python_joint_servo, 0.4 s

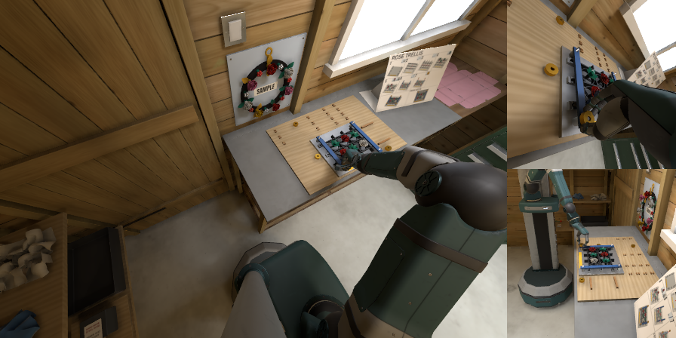R joints -37 44 102 -4 -15, 536 372 870, 12 -10 -99, 65 76 0, 20, tips 11 28 124, 24 62 125, 7 64 125. Torso joints 654. Base. Head 63 63. Camera -31 229 1585, 21 41 -89, 89 -45 0
arm.servo_j([-0.653, 0.775, 1.784, -0.077, -0.257])
arm.gripper.move(0.020)
arm.move_thumb(0.011, 0.028, 0.124)
arm.move_index(0.024, 0.062, 0.125)
arm.move_middle(0.007, 0.064, 0.125)
torso.move(0.654)
base.move(0.000, 0.000, 0.000)
head.move(1.099, 1.098)

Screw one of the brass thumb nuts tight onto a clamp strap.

arm.servo_j([-0.631, 0.778, 1.783, -0.068, 0.054])
arm.gripper.move(0.005)
arm.move_thumb(0.022, 0.069, 0.105)
arm.move_index(0.021, 0.044, 0.118)
arm.move_middle(0.005, 0.045, 0.116)
